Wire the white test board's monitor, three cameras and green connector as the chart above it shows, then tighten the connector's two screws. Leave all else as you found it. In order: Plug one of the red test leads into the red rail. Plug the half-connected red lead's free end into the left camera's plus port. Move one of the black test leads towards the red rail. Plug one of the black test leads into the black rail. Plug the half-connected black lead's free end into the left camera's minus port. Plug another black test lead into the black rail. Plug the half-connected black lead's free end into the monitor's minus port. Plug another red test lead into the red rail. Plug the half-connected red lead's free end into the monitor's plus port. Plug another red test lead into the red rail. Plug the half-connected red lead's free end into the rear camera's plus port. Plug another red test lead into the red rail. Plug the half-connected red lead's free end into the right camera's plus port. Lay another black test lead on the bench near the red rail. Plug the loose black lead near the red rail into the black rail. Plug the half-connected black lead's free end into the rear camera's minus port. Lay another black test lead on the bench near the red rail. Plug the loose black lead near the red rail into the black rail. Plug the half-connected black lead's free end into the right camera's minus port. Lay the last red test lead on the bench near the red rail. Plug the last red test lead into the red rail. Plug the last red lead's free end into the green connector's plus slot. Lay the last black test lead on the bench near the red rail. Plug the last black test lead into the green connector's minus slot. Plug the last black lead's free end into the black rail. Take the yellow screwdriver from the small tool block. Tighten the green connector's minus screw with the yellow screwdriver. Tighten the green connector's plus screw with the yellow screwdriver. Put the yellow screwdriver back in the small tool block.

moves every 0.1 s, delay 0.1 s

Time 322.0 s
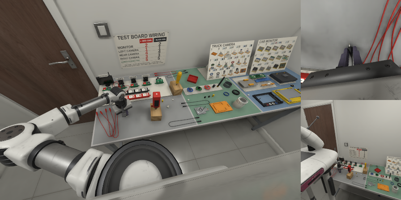C552 R458663343500600500417500444021e412576271 E489552

hold
hold
hold
hold
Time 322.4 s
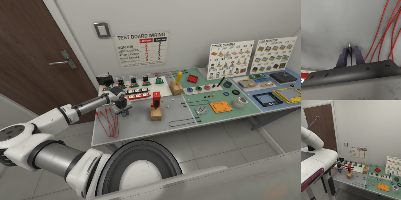C552 R458663343500600500417500444022e412576271 E489552

R500489500
R500476500
R499465501498500499500
R498462502495500497500e501480499
